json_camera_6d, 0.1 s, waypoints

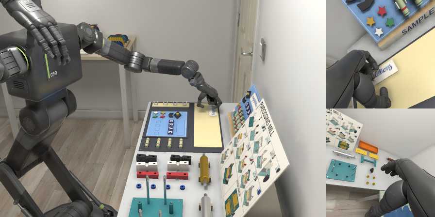R -287 -132 901, 2 90 44, 89 18 -41, 96, tips 15 -12 123, 21 106 124, 4 106 125, -13 107 122, -28 104 102. L 223 2 1801, -3 90 44, -100 -6 6, 27, tips 17 -18 107, 16 -76 108, 6 -44 74, -10 -41 66, -22 -39 59. Base. Camera 818, -2 -90 -44
{"right": {"position": [-0.287, -0.132, 0.901], "rotation": [0.451, -0.401, 0.798, 0.893, 0.184, -0.412], "gripper": 0.096, "thumb": [0.015, -0.012, 0.123], "index": [0.021, 0.106, 0.124], "middle": [0.004, 0.106, 0.125], "ring": [-0.013, 0.107, 0.122], "little": [-0.028, 0.104, 0.102]}, "left": {"position": [0.223, 0.002, 1.801], "rotation": [-0.084, 0.435, -0.897, -0.996, -0.063, 0.063], "gripper": 0.027, "thumb": [0.017, -0.018, 0.107], "index": [0.016, -0.076, 0.108], "middle": [0.006, -0.044, 0.074], "ring": [-0.010, -0.041, 0.066], "little": [-0.022, -0.039, 0.059]}, "base": [0.000, 0.000, 0.000]}

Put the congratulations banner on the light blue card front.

{"right": {"position": [-0.287, -0.132, 0.901], "rotation": [0.453, -0.400, 0.797, 0.891, 0.180, -0.416], "gripper": 0.096, "thumb": [0.015, -0.012, 0.123], "index": [0.021, 0.106, 0.124], "middle": [0.004, 0.106, 0.125], "ring": [-0.013, 0.107, 0.122], "little": [-0.028, 0.104, 0.102]}, "left": {"position": [0.247, -0.006, 1.828], "rotation": [-0.075, 0.443, -0.894, -0.997, -0.061, 0.054], "gripper": 0.028, "thumb": [0.017, -0.018, 0.107], "index": [0.016, -0.076, 0.108], "middle": [0.006, -0.044, 0.074], "ring": [-0.010, -0.040, 0.066], "little": [-0.021, -0.039, 0.059]}, "base": [0.000, 0.000, 0.000]}
